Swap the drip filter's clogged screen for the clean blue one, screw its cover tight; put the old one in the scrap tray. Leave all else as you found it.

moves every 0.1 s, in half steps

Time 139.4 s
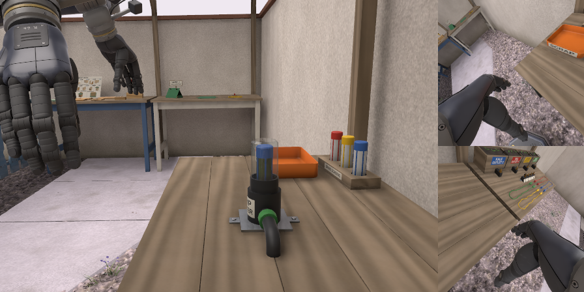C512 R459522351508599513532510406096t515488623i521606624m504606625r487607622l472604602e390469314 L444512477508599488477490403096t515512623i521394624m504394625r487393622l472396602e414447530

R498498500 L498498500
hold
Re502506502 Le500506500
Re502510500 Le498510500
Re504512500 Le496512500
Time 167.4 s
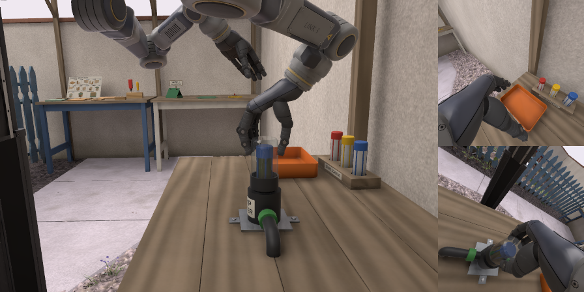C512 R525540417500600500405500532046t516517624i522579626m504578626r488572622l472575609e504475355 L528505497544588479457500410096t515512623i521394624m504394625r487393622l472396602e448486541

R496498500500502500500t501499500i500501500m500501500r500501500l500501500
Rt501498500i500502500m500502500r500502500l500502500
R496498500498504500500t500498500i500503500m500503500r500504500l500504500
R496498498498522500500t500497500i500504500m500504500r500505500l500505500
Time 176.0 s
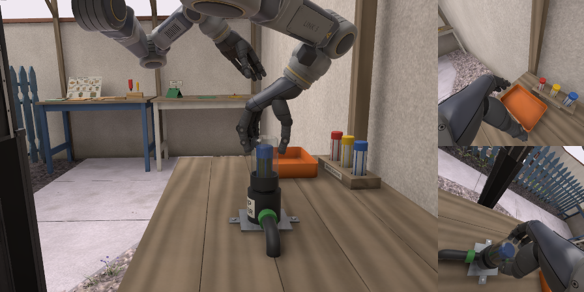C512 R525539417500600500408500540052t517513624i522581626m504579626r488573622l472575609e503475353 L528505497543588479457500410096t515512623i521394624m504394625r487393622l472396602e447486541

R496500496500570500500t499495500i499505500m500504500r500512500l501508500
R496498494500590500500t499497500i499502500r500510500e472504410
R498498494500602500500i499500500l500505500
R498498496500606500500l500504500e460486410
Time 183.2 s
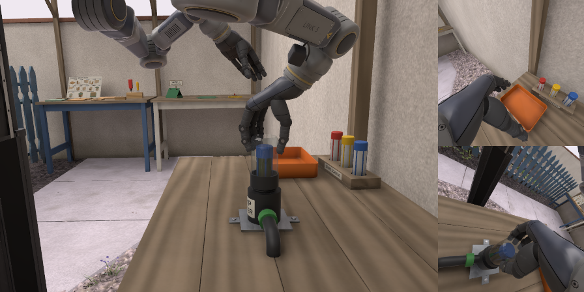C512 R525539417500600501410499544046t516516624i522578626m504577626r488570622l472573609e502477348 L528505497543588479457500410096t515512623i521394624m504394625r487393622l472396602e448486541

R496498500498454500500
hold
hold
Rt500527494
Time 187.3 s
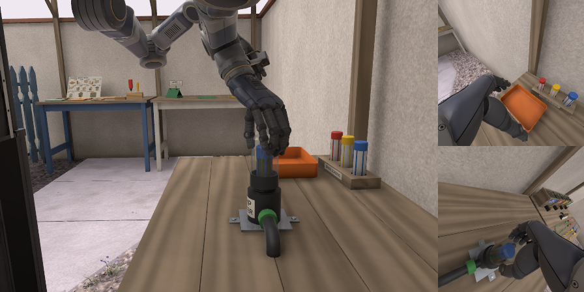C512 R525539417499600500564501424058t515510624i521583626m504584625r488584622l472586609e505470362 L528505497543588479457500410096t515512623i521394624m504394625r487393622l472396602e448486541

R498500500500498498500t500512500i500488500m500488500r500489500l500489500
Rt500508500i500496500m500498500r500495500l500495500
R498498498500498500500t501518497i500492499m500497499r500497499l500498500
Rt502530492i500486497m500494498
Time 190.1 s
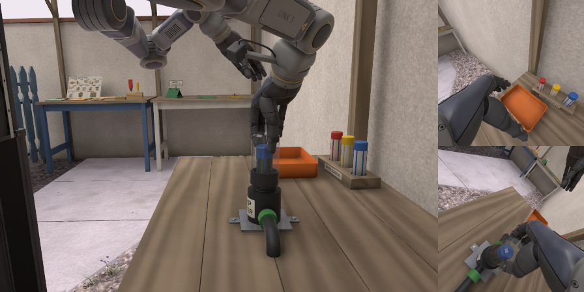C512 R525537417500600500475500597046t514517624i521578625m504579625r488573621l472574609e494477328 L528505497543588479457500410096t515512623i521394624m504394625r487393622l472396602e448486541

R496498498502500500500t502531491m500489497
hold
Lt500499500i500501500m500502500r500502500l500501501
R498480500500506500500 L495504482500502500500t500490501i500510501m500510500r500510500l500507504
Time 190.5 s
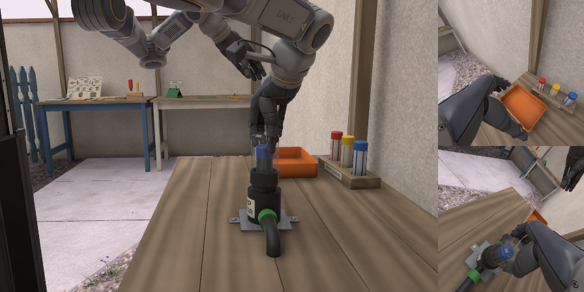C512 R524537417500600500474500597046t514518624i522579626m504579625r488573621l472574609e494477328 L528505497544588479457500410096t515512623i521395624m504394625r487394622l472396602e448486541

R498456500500514500500t503530492 L491510456500508500500t500488501i500513501m500512500r500512500l500508504
R498434498500522500500e495456482 L489516429500512500500t500486501i500513501m500512500r500512500l501508504e545504485
R498422496500526500500e495446480 L486522407500516500500t500487500i500512500m500512500r500512500l501508503e561502478
R498418496500528500500e491444481 L485524395502518500500t500492500i500505500m500507500r500507500l500507503e576508467
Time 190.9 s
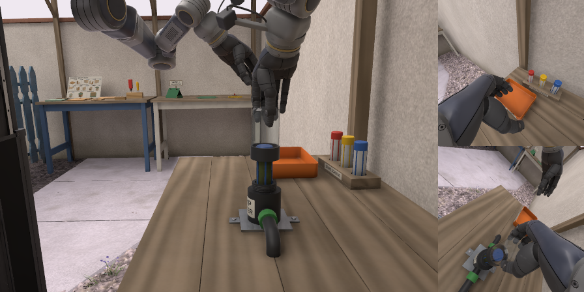C512 R524523417500600500491500600046t514518624i522579626m504580625r488573621l472574609e493469324 L526509480541588475448500415066t515493624i521414626m504412625r488412622l473408608e456487537

R498418496500528500500t504529492i498482496e489444483 L485526393502518500500t500490500i500504500m500503500r500506500l500507502e581514457
R498430472501524492500e474450466 L485526395500518500500t500497500i500504500m500504500r500504500l500506501e579514449
R496448442501518484500e452462443 L485526395500518502500t500492500i500505500m500503500l500504500e578512443
R492472414501512478500e433482428 L485526393500518502500t500501500i500500499m500501500r500501500l500500499e578512433
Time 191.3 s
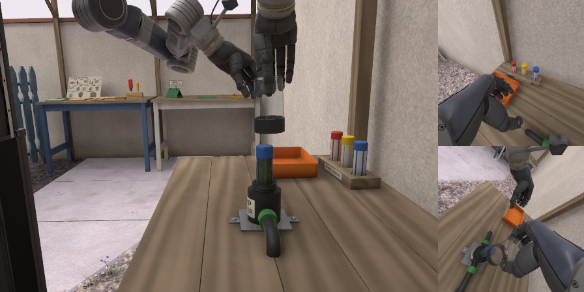C512 R525509409508600500508500600046t516518624i521579625m504579625r488573621l472574609e486458316 L523515457537588470437500422054t515486625i521418626m504416625r488416622l472415609e474490527

R491494398500504474500t502530492i500481497e417504421 L485524393500516500500i500500499m500502500r500501500l500500499e572516429
R493506390500500472500e405520424 L485526395500518500500i500499500e563514424
R493508392500500470500e397530431 L485526395500518500500i500500501e557512420
R493508394500500470500e392538441 L490530404500516500500e543514425
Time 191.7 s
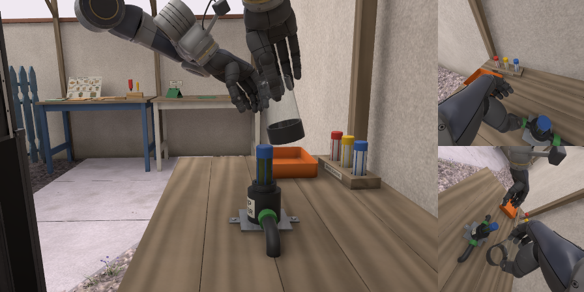C512 R524510385529596500509497600046t516518624i522579626m504579625r488573621l472574609e466461300 L520521434533588466427500431057t515489625i521417626m504417625r488417622l473415609e488493509

R493508396500500472500e389544453 L495536418500514500500i500501500l500500501e530514436
R494508412498500476500e404542470 L500542438500510500500e517516453
R496506434499500482500e429534483 L507544457e508516469
R498502462499500490500 L512546473498502500500e501514482
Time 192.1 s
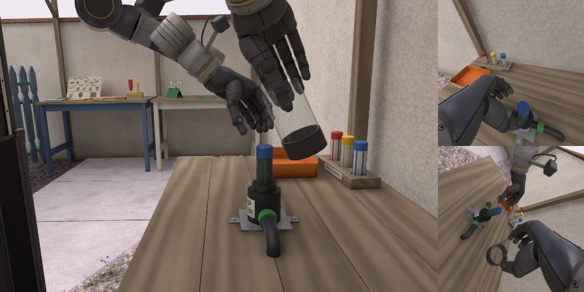C512 R524512369544590500508496600046t516518624i522579626m504579625r488573621l472574609e444470292 L520529422530588465424500435056t515489625i521418625m504417625r488417622l472415610e493497498

R497500488 L515544483
L513542487
R498498502498500500500 L511538487
L507524489
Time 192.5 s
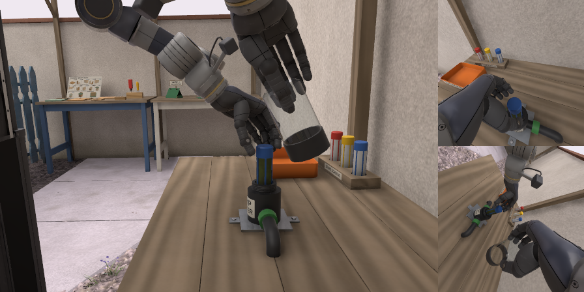C512 R524512367545589500508496600046t516518624i522579626m504579625r488573621l472574609e442470292 L524539418530588464423500436056t515489625i521418625m504417625r488417622l473415610e492500495

hold
L498500502
hold
hold
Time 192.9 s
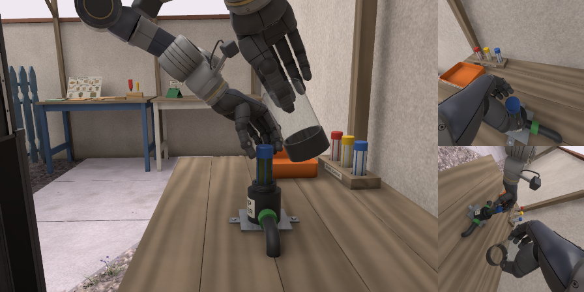C512 R524512367545589500508496600046t516518624i522579626m504579625r488573621l472574609e442470292 L524540417530588464423500436056t515489625i521418625m504417625r488417622l473415610e492501495

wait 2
R498500504t501529492 L498498504
hold
R498498504
hold
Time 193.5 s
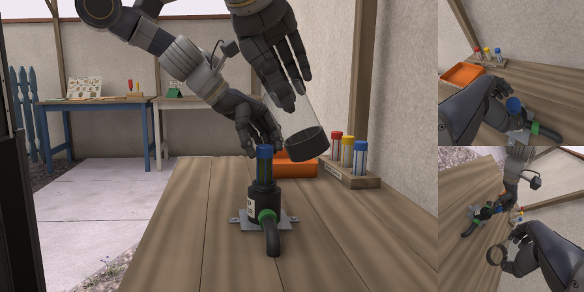C512 R524512367545589500508496600046t515518624i522579626m504579625r488573621l472574609e443470292 L525540417530588464423500436056t515489625i521418625m504417625r488417622l473415610e492500495

hold
Lt500495500i500506500m500506500r500506500l500504500
L498498500t500488500i500512500m500512500r500512500l500511500
L498498498i500512500m500512500r500512500
Lt500489500i500512500m500512500r500512500l500510499
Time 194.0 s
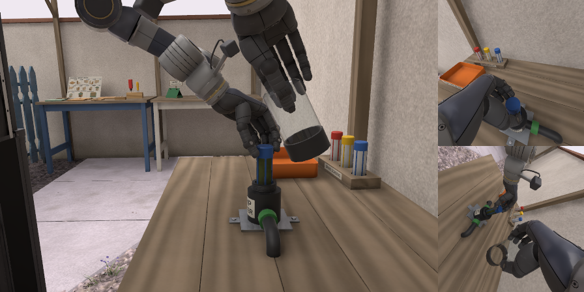C512 R524512367545589500508496600046t515518624i522579626m504579625r488573621l472574609e443470292 L525540417530588464423500436036t515479625i521429626m504428625r488428622l472425610e492500495

Lt500491500i500505500m500505500r500505500l500509500
Lt500502500i500501500r500505500l500505500
Lt501489497i500507498m500503498r500505500l500506500
Lt502476492i499513496m500507497
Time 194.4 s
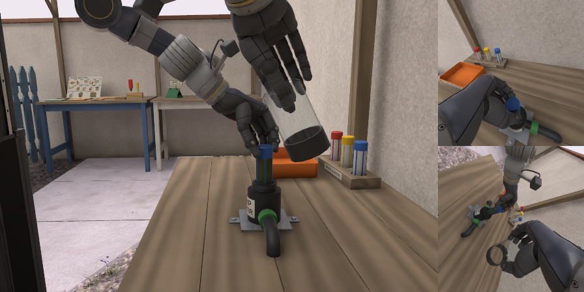C512 R524512367545589500508496600046t515518624i522579626m504579625r488573621l472574609e443470292 L524540417530588464423500436029t515477625i521433626m504432625r488436622l472433609e492500495

Lt503467488i499517495m500509497
Li499518494
Lt503469488i499520493m501512496r500502500l500501500
L498496502
